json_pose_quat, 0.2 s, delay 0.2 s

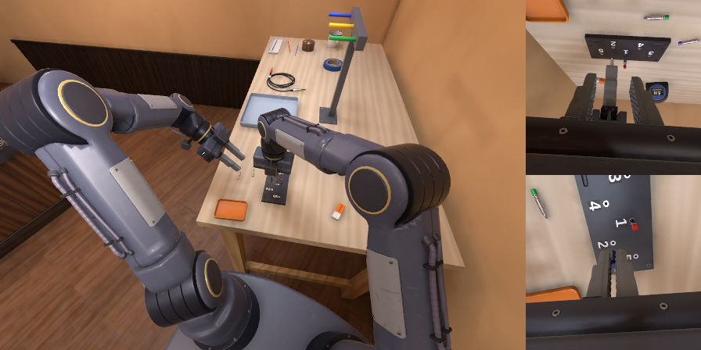R 438 179 62, 0 -1 -100, 17 -99 1, 5. L 419 288 119, 12 -70 -71, 98 17 0, 36. Camera 41 34 626, 56 26 -79, 41 -91 0
{"right": {"position": [0.438, 0.179, 0.062], "rotation": [0.003, 0.996, 0.085, 0.000], "gripper": 0.005}, "left": {"position": [0.419, 0.288, 0.119], "rotation": [0.292, 0.594, 0.708, -0.246], "gripper": 0.036}}

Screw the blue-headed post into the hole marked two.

{"right": {"position": [0.439, 0.179, 0.059], "rotation": [0.001, 0.996, 0.085, 0.000], "gripper": 0.000}}
